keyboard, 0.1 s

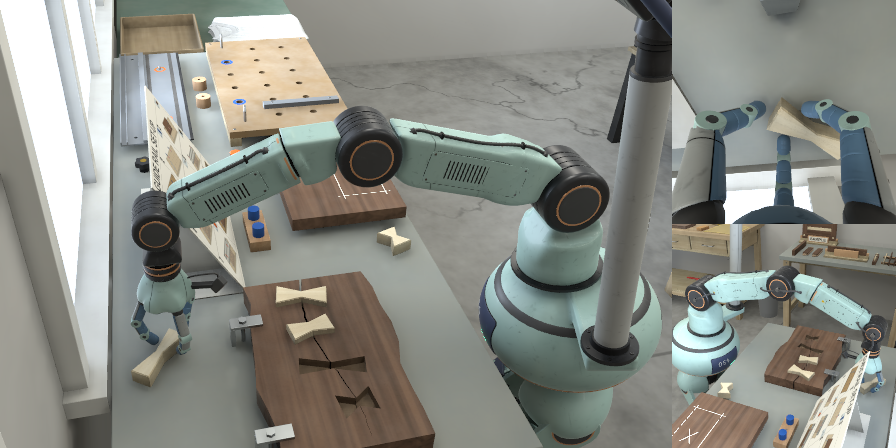R -261 890 891, 0 100 0, -39 0 -92, 48, tips 0 -32 147, 27 16 147, -28 16 147. Base. Camera 916, 2 58 81, 100 -3 0

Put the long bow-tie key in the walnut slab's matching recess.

> x6 thumb 0 6 0 index -5 -3 0 middle 5 -2 0
